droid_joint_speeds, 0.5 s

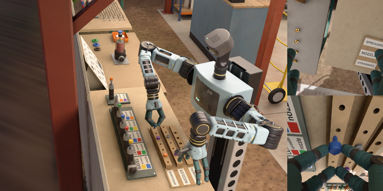R joints 109 61 -109 136 -80 53 79, 355 -74 976, 7 48 -87, -99 13 0, 15, tips 18 -15 131, 19 16 131, -19 7 128, -19 -7 128. L joints 135 65 -117 86 -73 106 -70, 463 401 1126, 0 0 -100, 0 -100 0, 112, tips 19 66 131, 19 -66 131, -19 -66 131, -19 66 131. Torso joints 678. Base. Camera 1113 1166 2076, -40 -74 -54, -89 45 5

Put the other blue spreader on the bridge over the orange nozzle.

[0.17, 0.36, 0.14, -0.42, 0.49, 0.53, -0.71, 0.99, 0.000, 0.015, -0.006, 0.000, -0.019, -0.011, 0.000, -0.018, -0.010, 0.000, 0.021, -0.011, 0.00, 0.00, 0.00, -0.01, 0.00, 0.00, 0.00, 0.00, 0.000, 0.000, 0.000, 0.000, 0.000, 0.000, 0.000, 0.000, 0.000, 0.000, 0.000, 0.000, -0.001, 0.000, 0.000, 0.000]
